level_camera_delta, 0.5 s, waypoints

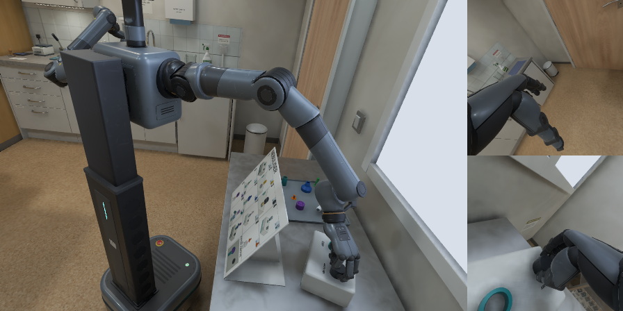R 358 619 459, -1 99 -11, 22 -10 -97, 29, tips 15 24 123, 26 69 124, 6 70 124, -14 43 57. L -542 266 1437, 1 100 0, -59 0 -81, 96, tips 17 13 122, 29 -106 123, 6 -107 125, -18 -107 121. Base. Camera 1526, 4 50 86, 100 -8 0

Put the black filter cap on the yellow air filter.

R501493501502499501484t508545479i498477492m500476491r500500500 L507497497500500501500 B500500500
